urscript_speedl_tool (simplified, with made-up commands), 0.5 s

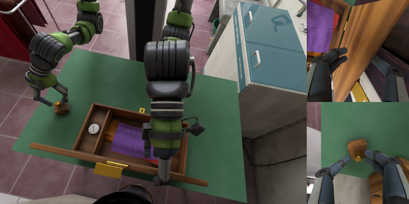R -359 591 302, 7 96 -28, 94 3 33, 34, tips 0 -26 145, 12 24 146, -12 25 146. L 32 383 39, -8 90 -42, 14 -40 -90, 50, tips 0 34 145, 12 -33 147, -12 -33 147. Base. Camera 651, 7 88 47, 100 -8 0

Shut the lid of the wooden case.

right: speedl(in_tool([0.002, 0.001, 0.005, 0.00, 0.00, 0.00]), a=5)
right: rq_move(185)
right: set_thumb([0.000, -0.004, 0.003])
right: set_index([0.000, 0.007, 0.001])
right: set_middle([0.000, 0.001, 0.001])
left: speedl(in_tool([0.030, -0.091, -0.038, 0.00, 0.00, 0.00]), a=5)
left: rq_move(155)
left: set_thumb([0.000, 0.000, 0.000])
left: set_index([0.000, 0.000, 0.000])
left: set_middle([0.000, 0.000, 0.000])
set_base([0.000, 0.000, 0.000])
